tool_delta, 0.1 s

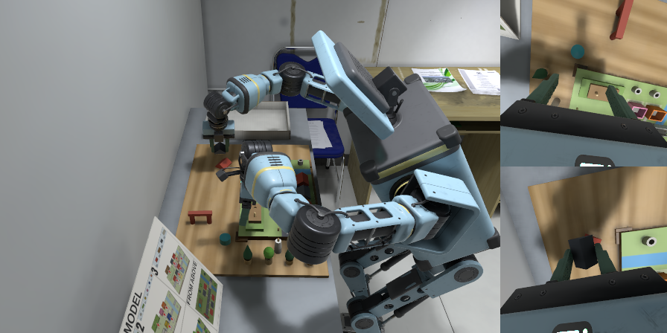R -121 860 1259, -2 98 21, 100 1 6, 41. L -28 830 893, -18 98 1, 3 0 100, 89. Base. Camera 952, -1 60 80, 100 1 0

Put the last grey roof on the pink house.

R456535492499500502495 L521463504501486500500
